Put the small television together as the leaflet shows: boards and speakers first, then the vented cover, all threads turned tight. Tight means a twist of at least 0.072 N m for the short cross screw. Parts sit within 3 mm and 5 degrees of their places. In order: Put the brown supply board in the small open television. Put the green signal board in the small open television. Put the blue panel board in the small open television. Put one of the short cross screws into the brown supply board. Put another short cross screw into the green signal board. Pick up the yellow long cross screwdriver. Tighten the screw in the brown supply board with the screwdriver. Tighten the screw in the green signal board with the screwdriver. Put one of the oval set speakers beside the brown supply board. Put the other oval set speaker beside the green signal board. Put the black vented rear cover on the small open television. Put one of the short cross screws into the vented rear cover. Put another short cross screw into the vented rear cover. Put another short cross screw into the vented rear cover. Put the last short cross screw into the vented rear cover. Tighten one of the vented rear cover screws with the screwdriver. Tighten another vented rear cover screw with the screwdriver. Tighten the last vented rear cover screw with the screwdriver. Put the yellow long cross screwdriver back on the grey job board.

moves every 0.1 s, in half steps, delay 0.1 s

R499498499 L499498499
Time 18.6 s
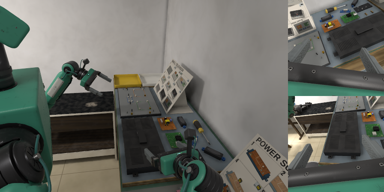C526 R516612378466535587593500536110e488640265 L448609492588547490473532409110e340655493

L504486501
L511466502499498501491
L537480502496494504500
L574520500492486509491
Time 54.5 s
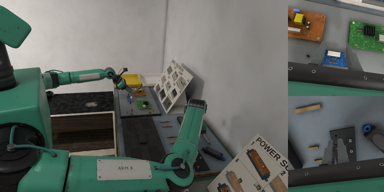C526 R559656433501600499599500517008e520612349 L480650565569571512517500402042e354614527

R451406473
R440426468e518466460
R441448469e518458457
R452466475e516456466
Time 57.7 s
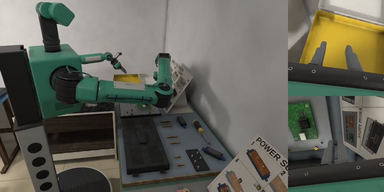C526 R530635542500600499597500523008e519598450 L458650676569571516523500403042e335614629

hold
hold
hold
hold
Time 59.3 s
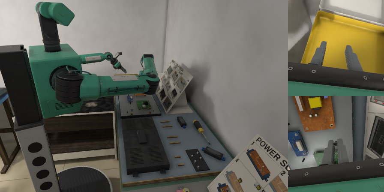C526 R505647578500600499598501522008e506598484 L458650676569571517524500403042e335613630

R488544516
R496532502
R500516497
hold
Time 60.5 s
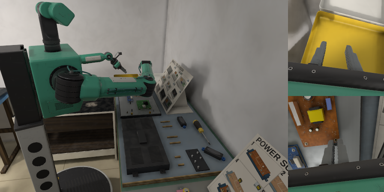C526 R504660581500600500598500522008e501603488 L458650676569571517524500403042e335613630

R500506500
R500506500
R497506500
R497504497
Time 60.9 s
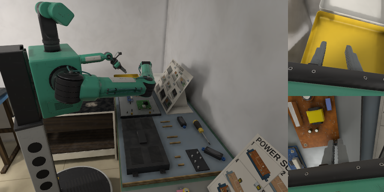C526 R504661581500600500598500522008e501604488 L458649676569571517524500403042e335614630

R497500494
R498502493
R500502492
R501502493
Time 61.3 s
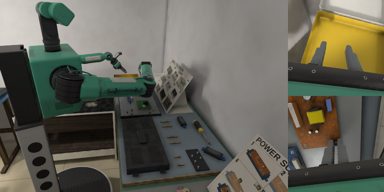C526 R503661581500600500598500522008e501604488 L458650676569571517524500403042e335614630

R504504496
R501504499499504499500
R500504500499506499500
R497504500500508500500
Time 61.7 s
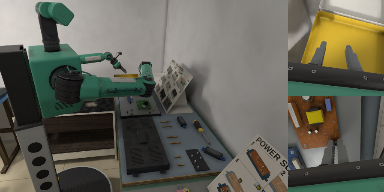C526 R504661581500600500598500520008e501604488 L458649676569571517524500403042e335614630

R496504496501510501500
R496502493500510500500
R497502492500508500500
R498502493499508501500
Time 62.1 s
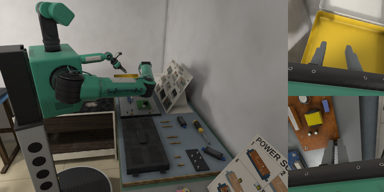C526 R503661581501600500599499514008e501604488 L458650676569571517524500403042e335614630

R500502494499508501500
hold
hold
hold
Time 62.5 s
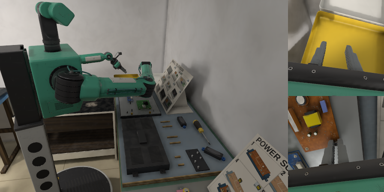C526 R504661581500600500600500510008e501604488 L458649676569571517524500403042e335613630

hold
hold
R500502497
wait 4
R498500496
hold
R498502496
hold
R499502499
hold
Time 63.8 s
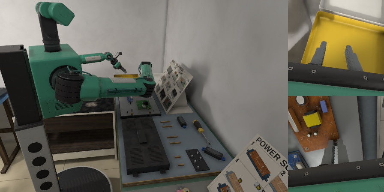C526 R504661581500600500600500510008e501604488 L458649676569571517524500403042e335614630

R500500497
R503500497
R503502494
hold
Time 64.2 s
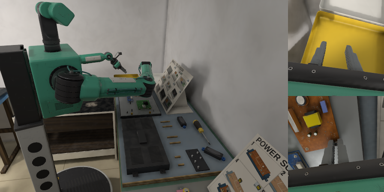C526 R504661581500600500600500510008e501604488 L458650676569571517524500403042e335614630

R500502492
hold
R498502490
hold
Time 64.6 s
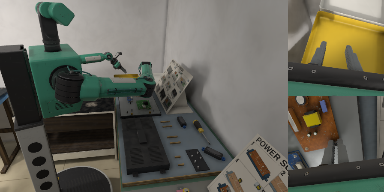C526 R504661581500600500600500510008e501604488 L458650676569571517524500403042e335614630

R496502493
R494502497
hold
R494502500
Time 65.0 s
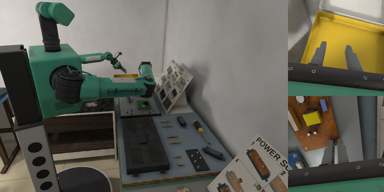C526 R503661581500600500600500510008e501604487 L458649676569571517524500403042e335613630

R494502503
R496502504
R500500503
R500502503
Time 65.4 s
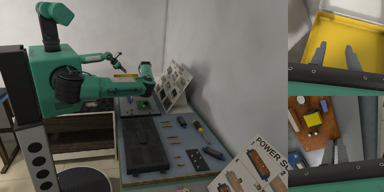C526 R503661581500600499600500510008e501604489 L458649676569571517524500403042e335614630

R501500501
R504500498
hold
R506502497
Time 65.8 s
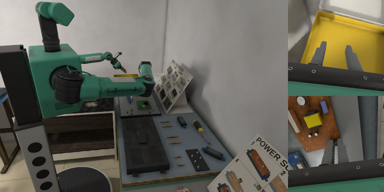C526 R503661582500600499600500510008e500604489 L458649676569571517524500403042e335614630

R506502497
R505500494
R505502491
R504502490
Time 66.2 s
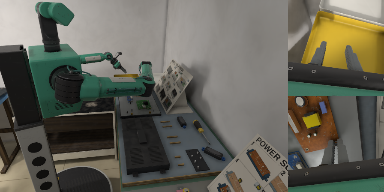C526 R504661582500600500599500510008e500604489 L458649676569571517524500403042e335614630

R504500490
R502502489
hold
R501502493
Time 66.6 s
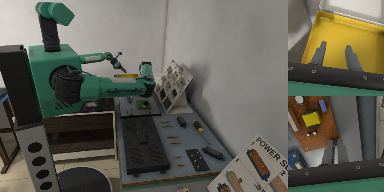C526 R504661581500600500599500510008e501604488 L458649676569571517524500403042e335614630

R498502493
R497502494
R496502493
R494502495
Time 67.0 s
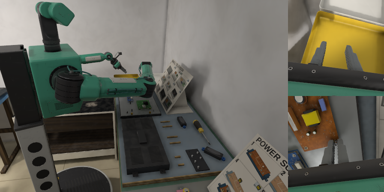C526 R504661581500600500600500510008e502604487 L458650676569571517524500403042e335614630

R491500495
R491502497
R492502500
hold
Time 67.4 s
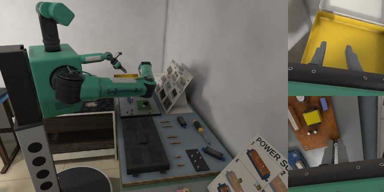C526 R503661580500600500600500510008e502604487 L458649676569571517524500403042e335613630

R494502503
R493500504
R493500507
R493502504501500501500
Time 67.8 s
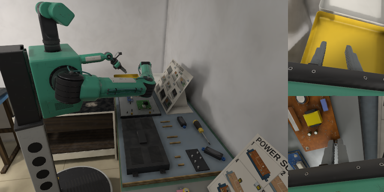C526 R503661581501600499600499510008e501604488 L458649676569571517524500403042e335614630

R496500502
hold
R497502500
R499502501
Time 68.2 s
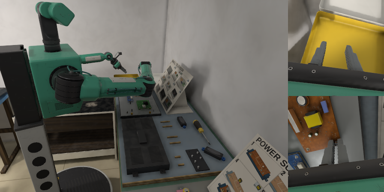C526 R503661582500600499600500510008e500604489 L458649676569571517524500403042e335614630

R501500501
R503500500
R504502498
R506502497
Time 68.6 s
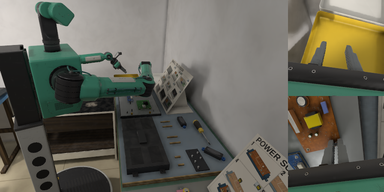C526 R503661582500600499600500510008e500604489 L458649676569571517524500403042e335614630

R507500496
R507500496
R507502493
R505502491
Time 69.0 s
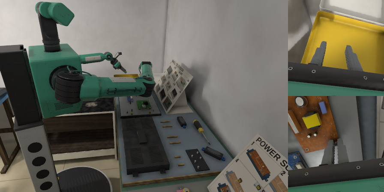C526 R504661582500600500600500510008e500604489 L458649676569571517524500403042e335614630

R504500490
R502502489
R504502490
R503502491
